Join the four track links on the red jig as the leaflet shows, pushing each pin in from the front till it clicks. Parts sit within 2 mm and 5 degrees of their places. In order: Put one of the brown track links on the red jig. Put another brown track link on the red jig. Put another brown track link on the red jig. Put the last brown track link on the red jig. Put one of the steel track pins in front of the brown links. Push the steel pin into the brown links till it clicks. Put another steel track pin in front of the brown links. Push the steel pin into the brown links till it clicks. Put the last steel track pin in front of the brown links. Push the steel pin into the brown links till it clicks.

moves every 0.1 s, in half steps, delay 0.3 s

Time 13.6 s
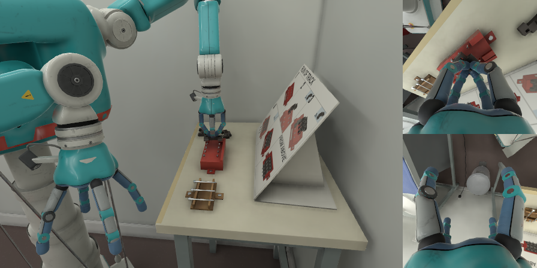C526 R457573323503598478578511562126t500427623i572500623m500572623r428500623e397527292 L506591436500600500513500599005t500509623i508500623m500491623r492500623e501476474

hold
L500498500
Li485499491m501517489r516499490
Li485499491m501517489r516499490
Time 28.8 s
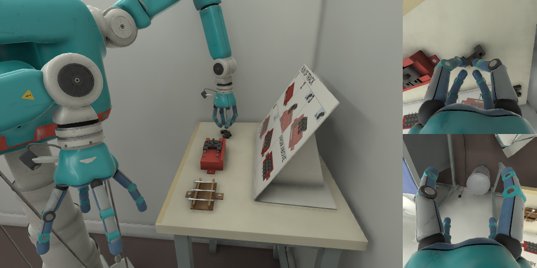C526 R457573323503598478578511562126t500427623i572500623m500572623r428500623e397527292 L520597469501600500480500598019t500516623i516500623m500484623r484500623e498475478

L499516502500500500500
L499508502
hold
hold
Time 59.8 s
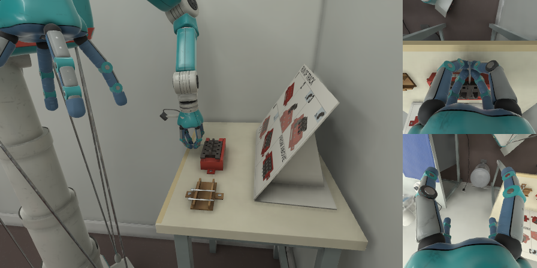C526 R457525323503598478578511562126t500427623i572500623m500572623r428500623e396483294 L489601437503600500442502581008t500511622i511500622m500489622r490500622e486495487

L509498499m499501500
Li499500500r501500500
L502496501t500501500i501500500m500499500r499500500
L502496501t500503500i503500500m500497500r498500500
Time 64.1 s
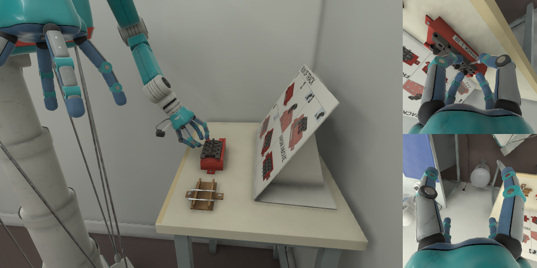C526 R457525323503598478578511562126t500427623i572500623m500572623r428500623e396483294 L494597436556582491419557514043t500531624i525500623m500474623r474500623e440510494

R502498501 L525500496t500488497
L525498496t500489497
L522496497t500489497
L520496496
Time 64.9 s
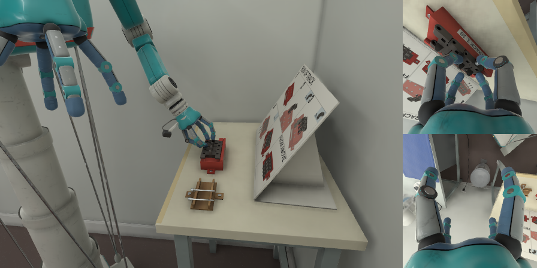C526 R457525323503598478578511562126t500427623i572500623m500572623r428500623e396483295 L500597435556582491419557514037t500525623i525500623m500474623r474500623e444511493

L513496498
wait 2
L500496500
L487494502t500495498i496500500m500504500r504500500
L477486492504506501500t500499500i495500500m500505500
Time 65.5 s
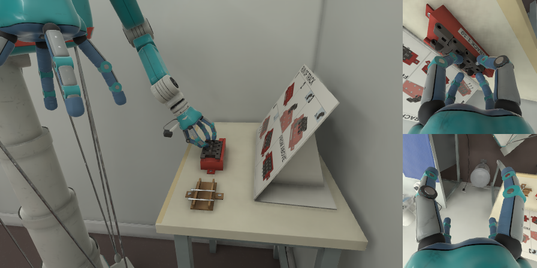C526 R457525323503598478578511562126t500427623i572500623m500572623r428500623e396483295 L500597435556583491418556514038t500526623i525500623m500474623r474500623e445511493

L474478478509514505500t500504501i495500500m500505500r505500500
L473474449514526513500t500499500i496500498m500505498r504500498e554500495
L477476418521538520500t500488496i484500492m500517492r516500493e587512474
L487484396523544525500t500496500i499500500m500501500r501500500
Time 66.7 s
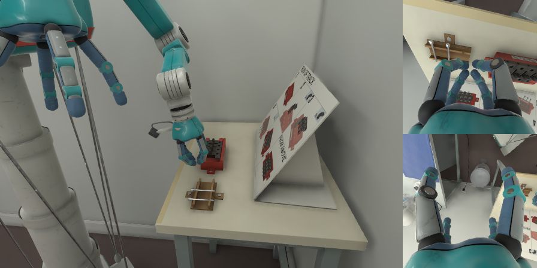C526 R457525323503598478578511562126t500427623i572500623m500572623r428500623e396483295 L493592390512599497434511574021t500518622i516500622m500484622r484500622e482521459

L499522496
L499512502500500500500
L499502502
hold
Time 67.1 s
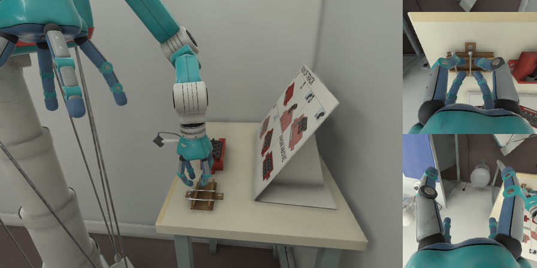C526 R457525323503598478578511562126t500427623i572500623m500572623r428500623e396483295 L493598381500600500442500582026t500520623i520500623m500481623r481500623e484523450

hold
hold
hold
hold
L497508501
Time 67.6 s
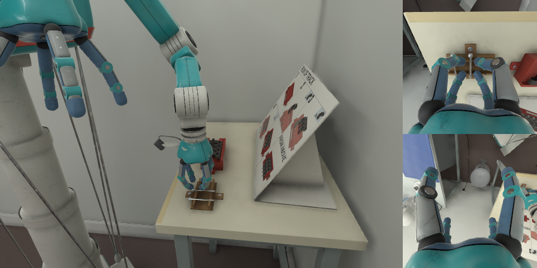C526 R457525323503598478578511562126t500427623i572500623m500572623r428500623e396483295 L493599382500600500442500582026t500520623i520500623m500481623r481500623e483523450

L497518501
L497522501
L500518500
L500512500
L500506500
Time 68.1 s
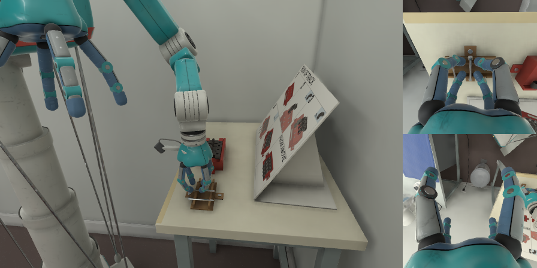C526 R457525323503598478578511562126t500427623i572500623m500572623r428500623e396483295 L492603382500600500442500582026t500520623i520500623m500481623r481500623e482524449

L500502500
hold
hold
Lt500496500i496500500m500504500r503500500
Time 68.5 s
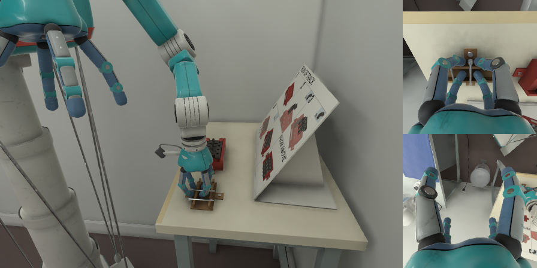C526 R457525323503598478578511562126t500427623i572500623m500572623r428500623e396483295 L492605382500600500442500582026t500520623i520500623m500481623r481500623e482525448

Lt500495500i495500500r504500500
Lt500495500i495500500m500505500r504500500
Lt500495500i495500500m500505500r504500500
Lt500495500i495500500m500505500r504500500
Lt500500499r504500500
Lt500497499i496500498m500503499r503500499
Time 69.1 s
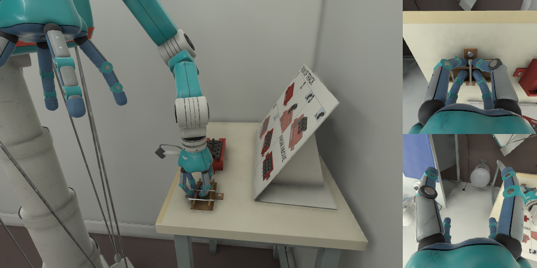C526 R457525323503598478578511562126t500427623i572500623m500572623r428500623e396483295 L492605382500600500442500582017t500515623i516500623m500484623r484500623e482525448

Lt500497498i496500497m500502498
Lt500496498i495500497m500503498r502500498
Lt500496499i496500498m500502499r502500499
Lt500497499
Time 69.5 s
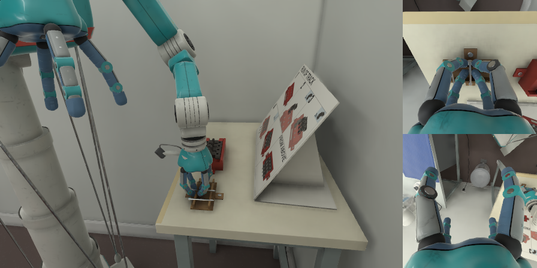C526 R457525323503598478578511562126t500427623i572500623m500572623r428500623e396483295 L492605382500600500442500582012t500514623i513500624m500489623r488500623e482525448

hold
hold
L502494501
L502488501
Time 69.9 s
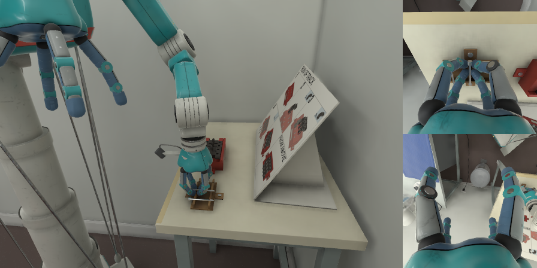C526 R457525323503598478578511562126t500427623i572500623m500572623r428500623e396483295 L492605382500600500442500582010t500513623i513500623m500489622r489500622e482525448

L499480502
L496476507
L487476525
L474476544
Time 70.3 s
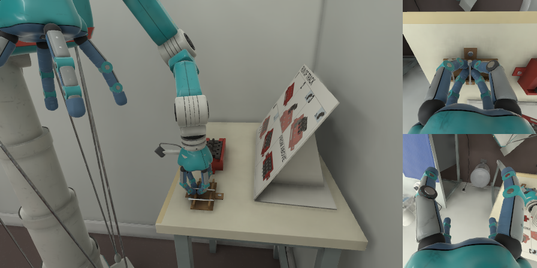C526 R457525323503598478578511562126t500427623i572500623m500572623r428500623e396483295 L492603382500600500442500582008t500511622i511500622m500490622r489500622e482524449

L463484566
L455494582
L457500591
L465500596502500501500
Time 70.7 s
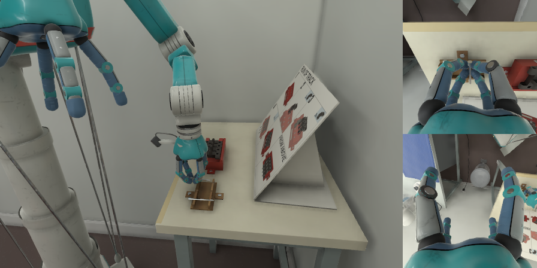C526 R457525323503598478578511562126t500427623i572500623m500572623r428500623e396483295 L488599390500600500442500581008t500511622i511500622m500490622r489500622e481522459

L481498599
L496498598e496448573
L508498596
L515498585
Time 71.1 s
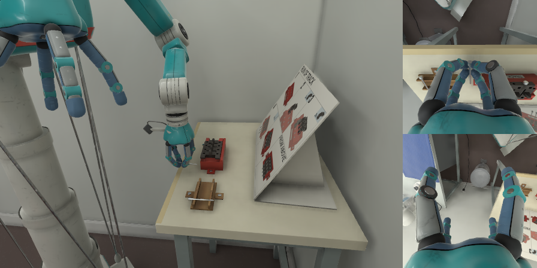C526 R457525323503598478578511562126t500427623i572500623m500572623r428500623e396483295 L481599411500600501442499581008t500511622i511500622m500490622r489500622e476515476

L514498560
L509500537
L502498518
hold
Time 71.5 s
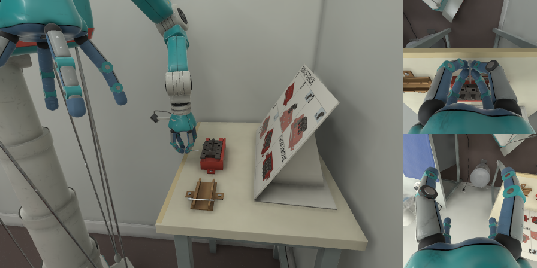C526 R457525323503598478578511562126t500427623i572500623m500572623r428500623e396483295 L483599429500600501442500581008t500511622i511500622m500490622r489500622e476504488

L500498500
hold
hold
hold
hold
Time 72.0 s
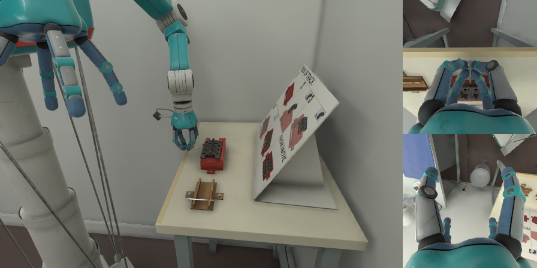C526 R457525323503598478578511562126t500427623i572500623m500572623r428500623e396483295 L484599431500600501442499581008t500511622i511500622m500490622r489500622e476503489

L502500501500500494500
L502504501498500487500
L501506503497500484500
L502504501497500484500
L504502499
L506502500
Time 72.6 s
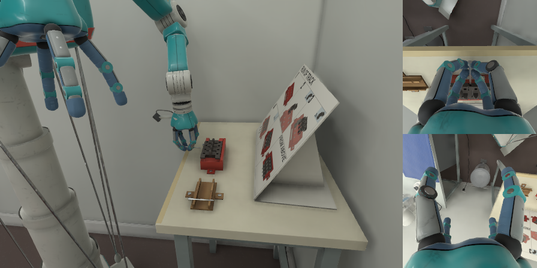C526 R457525323503598478578511562126t500427623i572500623m500572623r428500623e396483295 L484600431506600500442504582008t500511622i511500622m500490622r489500622e473504489

L506502500
L506502500
L504502499
L504500499
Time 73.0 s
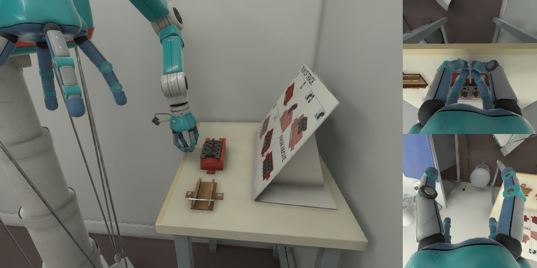C526 R457525323503598478578511562126t500427623i572500623m500572623r428500623e396483295 L485601431512599499443508581008t500511622i511500622m500490622r489500622e472505489

L506498500
L506498500
L504498499
hold
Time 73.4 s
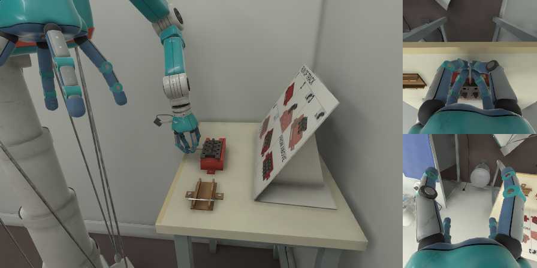C526 R457525323503598478578511562126t500427623i572500623m500572623r428500623e396483295 L486602431511599499442507581008t500511622i511500622m500490622r489500622e473505489

hold
hold
L504496499
L509496499
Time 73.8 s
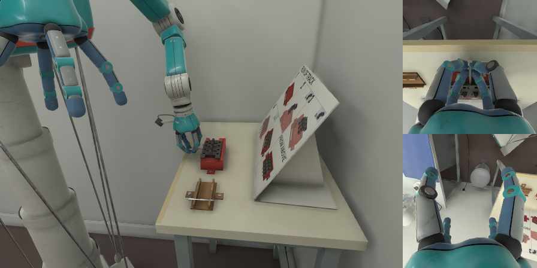C526 R457525323503598478578511562126t500427623i572500623m500572623r428500623e396483295 L487602431512599499443507581008t500511622i511500622m500490622r489500622e473505489

L513498498
L515498499
L513496500
L507498498
L504498499t500501500i501500500m500499500r499500500
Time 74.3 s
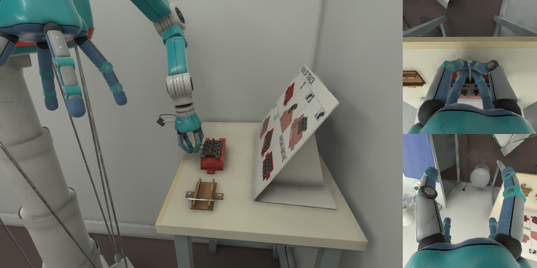C526 R457525323503598478578511562126t500427623i572500623m500572623r428500623e396483295 L490602430511599499443507581008t500511622i511500622m500490622r489500622e474505488

L503496499t500505501i505500501m500494501r495500501
Lt500508501i508500501m500491501r492500501
L502496501499500497500t500506500i506500501m500493501r493500501
L501496503496492494500t500506501i507500501m500489502r489500502
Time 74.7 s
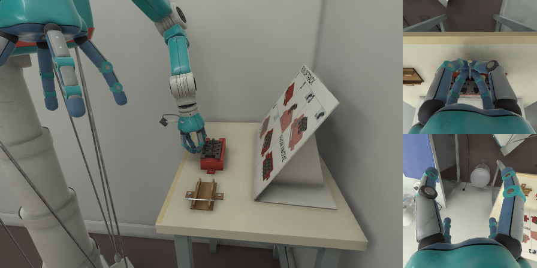C526 R457525323503598478578511562126t500427623i572500623m500572623r428500623e396483295 L491602430511599499442507581008t500511622i511500622m500490622r489500622e475505488

L495496503491482490500t500504500m500490502r490500502
L486494504485468482500t500508500i508500500m500484501r485500501
L479492506477454473500t500506500m500485501r486500501
L475490504472446470500m500491500r490500500
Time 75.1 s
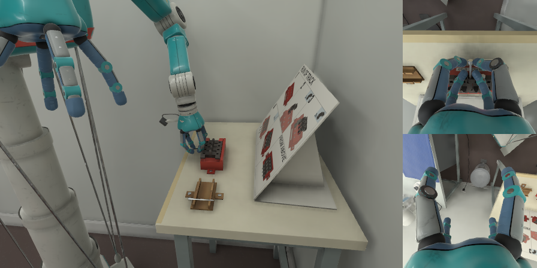C526 R457525323503598478578511562126t500427623i572500623m500572623r428500623e396483295 L491601430514599497439511579022t500519623i518500623m500484622r482500622e472505489

L477488505472442470500m500501500r499500500
L484488505474446470500r504500500
L490490503478452471500r505500500
L495494503484464478500r504500500
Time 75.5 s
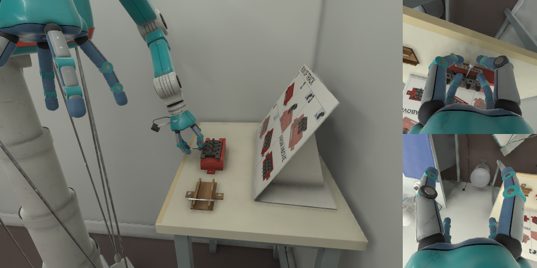C526 R457525323503598478578511562126t500427623i572500623m500572623r428500623e396483295 L487599431535593489421536550043t500525623i525500623m500469623r469500623e446511493

L497494501488476485500
L497496501m500501500
L500498500499498497500
hold
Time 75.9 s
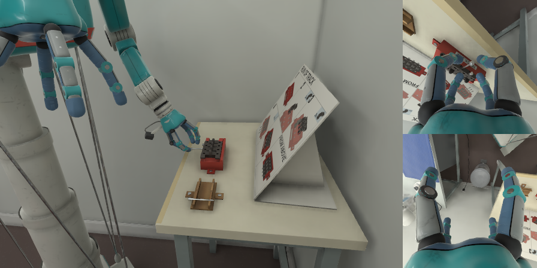C526 R457525323503598478578511562126t500427623i572500623m500572623r428500623e396483295 L486598431555583491418555517039t500526623i525500623m500474623r474500623e424515488

hold
hold
L497498501
hold
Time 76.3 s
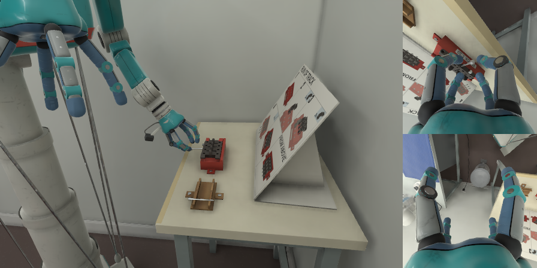C526 R457525323503598478578511562126t500427623i572500623m500572623r428500623e396483295 L486597431557582491419557514038t500526623i525500623m500474623r474500623e423515487

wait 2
L507498498
L516496497
L516496497
L514498496
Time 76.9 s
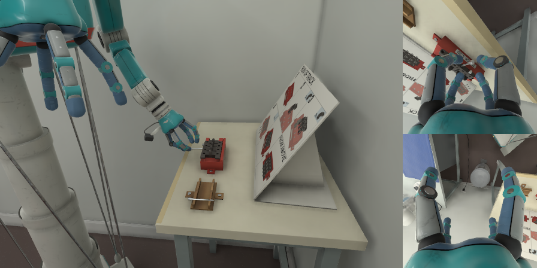C526 R457525323503598478578511562126t500427623i572500623m500572623r428500623e396483295 L486597431557582491419557514038t500526623i525500623m500474623r474500623e423515487

L513498498
L513496498
L513494498
L515494499
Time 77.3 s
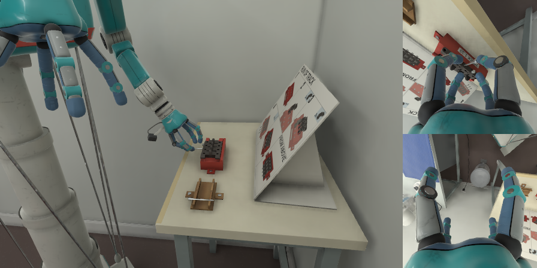C526 R457525323503598478578511562126t500427623i572500623m500572623r428500623e396483295 L489597430557582491419557514038t500526623i525500623m500474623r474500623e426516487

L518494498t500497499e518500502
L518496498e518500502
L516498497t500494498
L513496498
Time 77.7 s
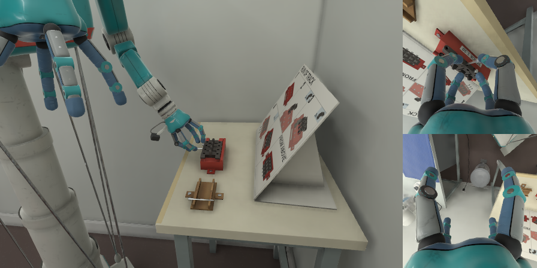C526 R457525323503598478578511562126t500427623i572500623m500572623r428500623e396483295 L491597430556582491419557514042t500530624i525500623m500474623r474500623e429516487

L515496499t500493498
L518496498t500492498
L522498497499500497500t500490498
L527498494t500489498
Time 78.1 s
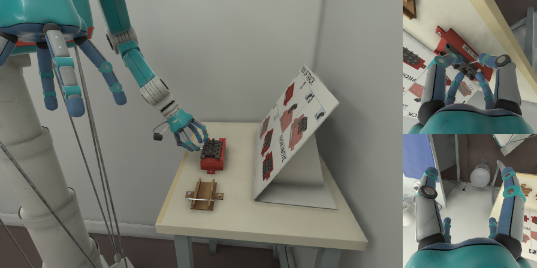C526 R457525323503598478578511562126t500427623i572500623m500572623r428500623e396483295 L493597430556582491419557514042t500530624i525500623m500474623r474500623e431516487

L529498495t500488497
L527498496t500489497
L522496497
L518496496t500491497
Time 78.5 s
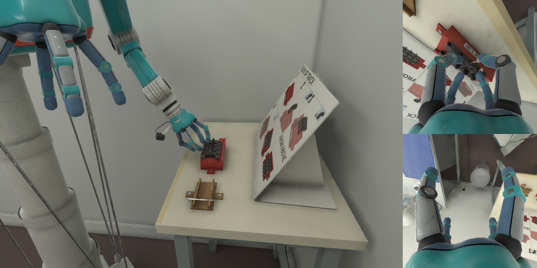C526 R457525323503598478578511562126t500427623i572500623m500572623r428500623e396483295 L496597429556583491419556514040t500528624i525500623m500474623r474500623e433517487

L514496496
L511496498
hold
hold
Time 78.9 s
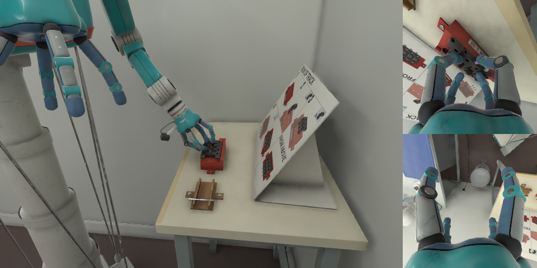C526 R457525323503598478578511562126t500427623i572500623m500572623r428500623e396483295 L499597429556582491419557513037t500525623i525500623m500474623r474500623e435517486

hold
L497496501
L485492501501502498500t500496499i496500500m500504500r505500500
L475486492504508501500t500501500i495500500m500505500
L470478475508514507500m500505500r505500500
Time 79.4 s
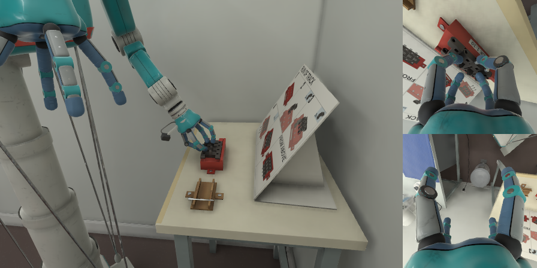C526 R457525323503598478578511562126t500427623i572500623m500572623r428500623e396483295 L498597429556582491419557514036t500524623i525500623m500474623r474500623e435517486

L472476446514524513500t500499500i496500498m500504498r505500498
L476476414521536520500t500488496i485500493m500515493r516500493
L488484392523544525500t500497501i499500500m500501500r501500500e602538448
L496492380522546529500t500499500i497500499m500504499r504500499e614544420
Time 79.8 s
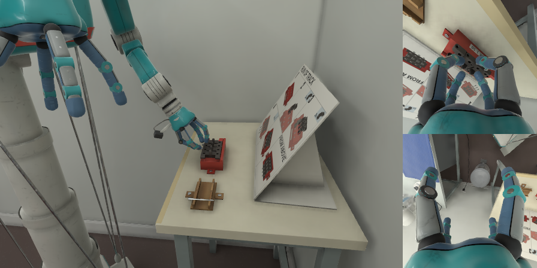C526 R457525323503598478578511562126t500427623i572500623m500572623r428500623e396483295 L493593423551586490418551526031t500524622i521500623m500479623r479500623e437517487

L502496376521544532500t500493497i488500495m500512495r512500495e609542397
L503496379520542534500t500501501i504500502m500496502r495500502
L504498383518540536500
L504504396516536535500
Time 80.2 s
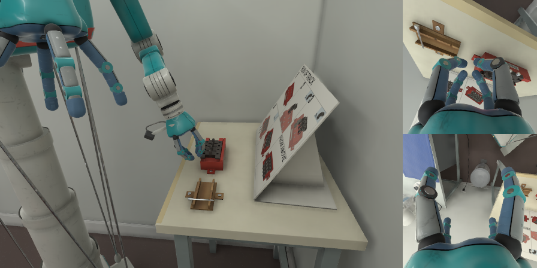C526 R457525323503598478578511562126t500427623i572500623m500572623r428500623e396483295 L491592397529595492424528559018t500518621i514500620m500486620r487500620e459526470

L502516425510526527500
L501528454504516518500
L501530479501508509500
L499522496
